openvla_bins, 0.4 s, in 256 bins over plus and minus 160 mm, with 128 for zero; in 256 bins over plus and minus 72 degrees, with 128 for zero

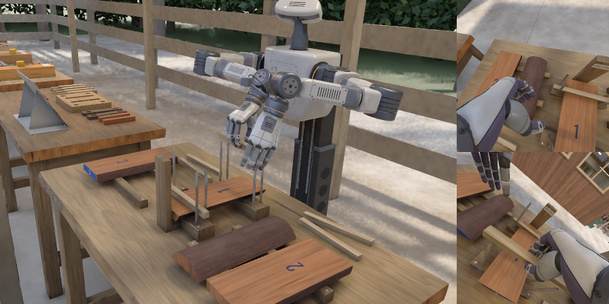R 45 -28 1383, -4 96 28, -76 15 -63, 15, tips 15 32 124, 20 62 125, 4 61 125, -13 60 122, -27 59 109. L 57 9 1187, -29 65 71, 25 -66 71, 56, tips 15 -12 125, 21 -82 126, 4 -83 125, -13 -83 122, -27 -85 109. Base. Camera 688, 3 -93 -35

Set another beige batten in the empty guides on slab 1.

128 154 138 128 128 128 2 128 128 128 128 128 128 128 128 128 128 128 128 128 128 128 128 128 128 128 128 128 148 128 128 128 128 128 128 128 128 128 128 128 128 128 128 128 128 128 128
